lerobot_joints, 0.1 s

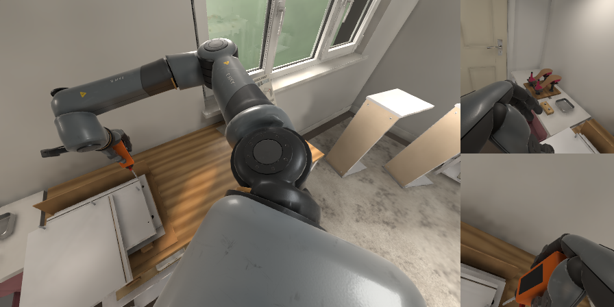R joints 80 70 -79 103 -123 83 -80, 590 -229 1052, 6 1 -100, 71 -71 3, 35, tips 4 22 121, 26 70 124, 6 76 125, -14 68 121. L joints 74 93 -68 138 -136 65 -38, 523 169 1137, 52 -48 -71, -68 -74 0, 49, tips 17 -14 124, 27 -80 125, 6 -80 125, -16 -81 121. Torso joints 729. Base. Head -64 49. Camera 85 -69 1485, 28 -59 -76, -90 -43 0
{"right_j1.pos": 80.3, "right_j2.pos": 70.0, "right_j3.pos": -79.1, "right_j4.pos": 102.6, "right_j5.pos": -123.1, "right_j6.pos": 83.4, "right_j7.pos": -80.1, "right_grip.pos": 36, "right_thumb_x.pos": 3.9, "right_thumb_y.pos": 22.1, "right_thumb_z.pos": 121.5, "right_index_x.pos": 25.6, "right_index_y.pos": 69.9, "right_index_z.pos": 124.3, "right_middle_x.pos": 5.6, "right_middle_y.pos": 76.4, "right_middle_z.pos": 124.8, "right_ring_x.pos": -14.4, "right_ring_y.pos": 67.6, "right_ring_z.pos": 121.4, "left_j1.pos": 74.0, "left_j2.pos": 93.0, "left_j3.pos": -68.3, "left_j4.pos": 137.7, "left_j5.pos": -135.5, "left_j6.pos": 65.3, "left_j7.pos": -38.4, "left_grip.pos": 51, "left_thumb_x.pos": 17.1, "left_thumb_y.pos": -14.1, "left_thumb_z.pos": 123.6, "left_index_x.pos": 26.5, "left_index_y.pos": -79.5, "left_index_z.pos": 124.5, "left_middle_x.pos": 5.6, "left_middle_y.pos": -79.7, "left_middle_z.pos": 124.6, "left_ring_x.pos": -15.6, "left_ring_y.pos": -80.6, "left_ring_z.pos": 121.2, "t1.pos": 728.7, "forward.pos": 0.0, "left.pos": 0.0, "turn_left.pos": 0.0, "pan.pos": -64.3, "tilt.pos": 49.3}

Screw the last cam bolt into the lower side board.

{"right_j1.pos": 79.5, "right_j2.pos": 76.8, "right_j3.pos": -78.6, "right_j4.pos": 104.9, "right_j5.pos": -121.5, "right_j6.pos": 83.6, "right_j7.pos": -80.1, "right_grip.pos": 20, "right_thumb_x.pos": 12.2, "right_thumb_y.pos": 55.1, "right_thumb_z.pos": 111.5, "right_index_x.pos": 24.6, "right_index_y.pos": 50.0, "right_index_z.pos": 118.3, "right_middle_x.pos": 5.6, "right_middle_y.pos": 63.2, "right_middle_z.pos": 120.9, "right_ring_x.pos": -14.4, "right_ring_y.pos": 66.1, "right_ring_z.pos": 121.1, "left_j1.pos": 74.0, "left_j2.pos": 92.9, "left_j3.pos": -68.3, "left_j4.pos": 137.7, "left_j5.pos": -135.6, "left_j6.pos": 65.4, "left_j7.pos": -38.4, "left_grip.pos": 51, "left_thumb_x.pos": 17.1, "left_thumb_y.pos": -14.1, "left_thumb_z.pos": 123.7, "left_index_x.pos": 26.3, "left_index_y.pos": -79.7, "left_index_z.pos": 124.5, "left_middle_x.pos": 5.6, "left_middle_y.pos": -79.9, "left_middle_z.pos": 124.6, "left_ring_x.pos": -15.9, "left_ring_y.pos": -80.9, "left_ring_z.pos": 121.2, "t1.pos": 728.8, "forward.pos": 0.0, "left.pos": 0.0, "turn_left.pos": 0.0, "pan.pos": -64.2, "tilt.pos": 49.3}
